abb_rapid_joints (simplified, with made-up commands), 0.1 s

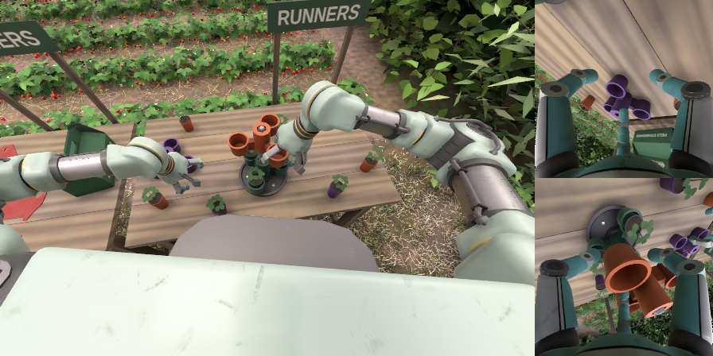R joints 68 27 -76 115 95 -94 45, 453 -2 228, 15 36 -92, 35 85 39, 75, tips 0 -45 147, 40 23 147, -40 23 147. L joints 55 65 -85 127 63 -84 99, 426 308 130, 39 2 -92, -92 -5 -39, 81, tips 0 49 147, 42 -24 147, -42 -24 147. Torso joints 477. Base. Camera 92 6 715, 49 3 -87, 7 -100 0
T_ROB_R: MoveAbsJ [68.2,27.3,-76.5,115.4,95.0,-94.2,44.9], v10, fine, tool0;
T_ROB_R: g_MoveTo 75.3;
T_ROB_R: Set_thumb [0.0,-45.4,146.8];
T_ROB_R: Set_index [39.7,23.0,146.6];
T_ROB_R: Set_middle [-39.6,22.9,146.8];
T_ROB_L: MoveAbsJ [55.4,64.8,-85.2,127.4,63.2,-83.7,98.6], v10, fine, tool0;
T_ROB_L: g_MoveTo 81.3;
T_ROB_L: Set_thumb [0.0,48.8,146.7];
T_ROB_L: Set_index [42.3,-24.4,146.5];
T_ROB_L: Set_middle [-41.9,-24.2,147.0];
Set_torso [476.6];
Set_base [0.0,0.0,0.0];

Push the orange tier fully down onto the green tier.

T_ROB_R: MoveAbsJ [70.8,27.5,-76.4,116.4,97.8,-95.1,46.4], v150, fine, tool0;
T_ROB_R: g_MoveTo 76.1;
T_ROB_R: Set_thumb [0.0,-45.5,147.0];
T_ROB_R: Set_index [39.6,23.1,146.7];
T_ROB_R: Set_middle [-40.0,23.1,146.8];
T_ROB_L: g_MoveTo 81.4;
T_ROB_L: Set_thumb [0.0,48.9,146.7];
T_ROB_L: Set_index [42.1,-24.4,146.7];
T_ROB_L: Set_middle [-42.1,-24.5,147.0];
